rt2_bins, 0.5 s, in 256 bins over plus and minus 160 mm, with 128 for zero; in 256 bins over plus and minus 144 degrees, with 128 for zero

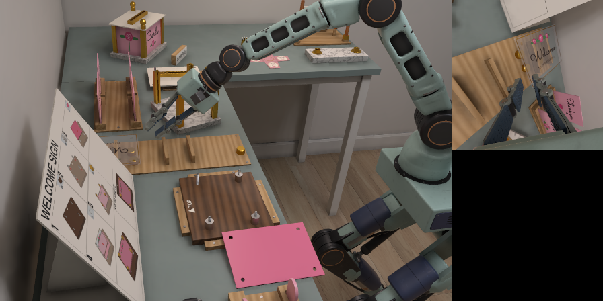R 734 -188 85, 70 -8 -71, 71 -6 70, 23. Base. Camera 823 893 761, -21 -80 -57, -97 21 6

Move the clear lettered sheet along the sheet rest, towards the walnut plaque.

0 136 123 119 123 121 125 212 128 128 128
